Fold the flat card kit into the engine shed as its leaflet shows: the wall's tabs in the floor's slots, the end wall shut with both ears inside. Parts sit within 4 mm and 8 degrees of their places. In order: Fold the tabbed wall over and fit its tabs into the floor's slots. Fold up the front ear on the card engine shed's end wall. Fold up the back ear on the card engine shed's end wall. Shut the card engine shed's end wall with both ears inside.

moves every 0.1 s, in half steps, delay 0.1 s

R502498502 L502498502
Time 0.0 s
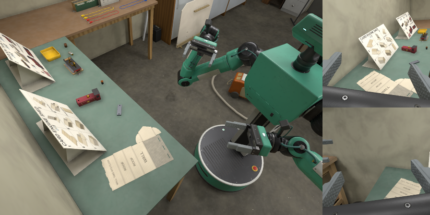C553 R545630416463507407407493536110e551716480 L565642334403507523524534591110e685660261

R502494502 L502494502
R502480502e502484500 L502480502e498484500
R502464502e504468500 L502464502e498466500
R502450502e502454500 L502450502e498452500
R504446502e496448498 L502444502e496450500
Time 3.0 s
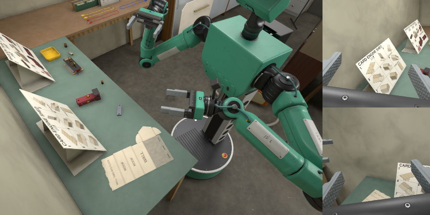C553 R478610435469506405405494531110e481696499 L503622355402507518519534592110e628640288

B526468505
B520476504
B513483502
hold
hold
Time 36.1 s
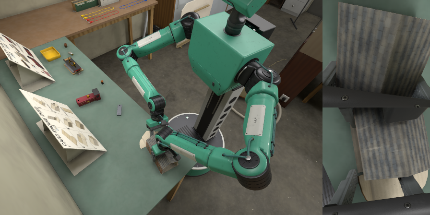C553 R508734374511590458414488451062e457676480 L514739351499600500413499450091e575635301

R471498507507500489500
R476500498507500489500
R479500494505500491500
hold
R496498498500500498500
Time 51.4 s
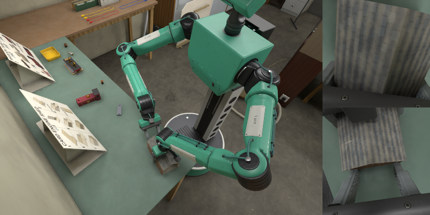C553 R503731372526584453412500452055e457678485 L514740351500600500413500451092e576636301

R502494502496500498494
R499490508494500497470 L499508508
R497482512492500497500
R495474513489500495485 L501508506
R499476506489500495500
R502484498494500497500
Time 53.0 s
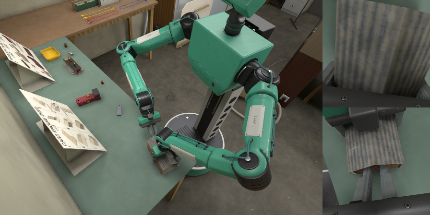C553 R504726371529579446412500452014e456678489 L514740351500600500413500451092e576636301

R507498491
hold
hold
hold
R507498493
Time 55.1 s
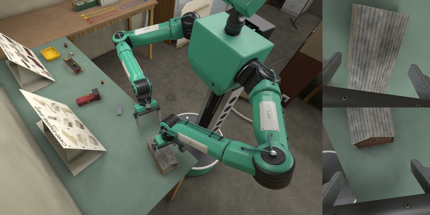C553 R497715384522589460412500452109e451665494 L515711350489599494414487451110e588619298

L502478500
hold
hold
L502500502
hold
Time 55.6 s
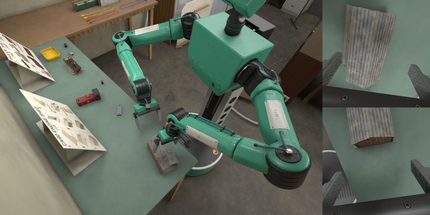C553 R496715384522589460412500452109e451665494 L515707349483598491414481452110e590618298

R504498504
R504498504 L502500502
L502500502
R502498502
hold
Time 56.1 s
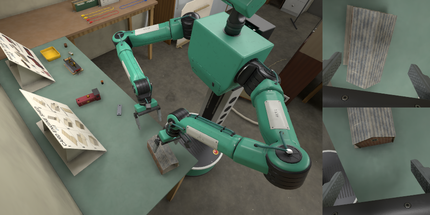C553 R497715385522589460412500452109e451665494 L515707349483598491414481452110e590618298

hold
hold
hold
hold
hold
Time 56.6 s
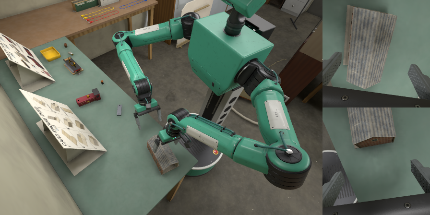C553 R497715385522589460412500452109e451665494 L516707349483598491414481452110e590618298

hold
hold
hold
hold
hold
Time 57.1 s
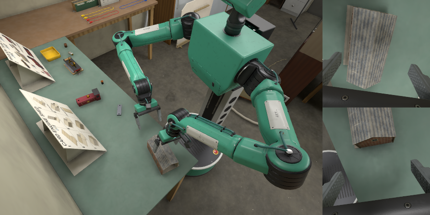C553 R497715385522589460412500452109e451665494 L516707349483598491414481452110e590618298

done
